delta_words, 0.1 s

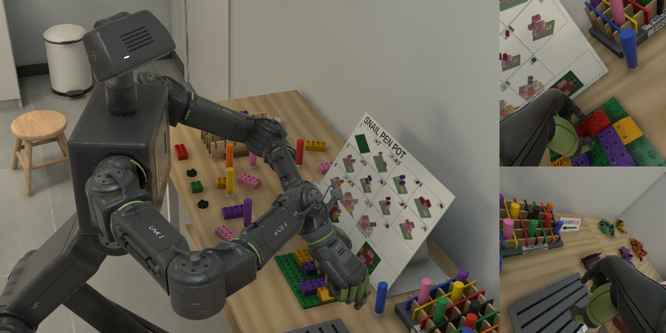R 206 960 1010, 1 100 1, 80 0 -60, 26, tips 15 18 124, 15 75 125, 6 44 74, -10 40 66, -21 39 60. L 212 1110 1266, -11 99 -6, -94 -13 -31, 16, tips 14 -24 124, 15 -66 126, 7 -45 63, -10 -43 56, -22 -42 51. Base. Camera 1143, 1 54 84, 100 -2 0

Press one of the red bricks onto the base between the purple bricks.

R right 0t500499501i500500500m500500499r500500500l500500499 L left 5 down 2 near 1 tipaway 1 tipright 3 close 15t501489498i502511497m500500500r500500500l501500500 B500500500
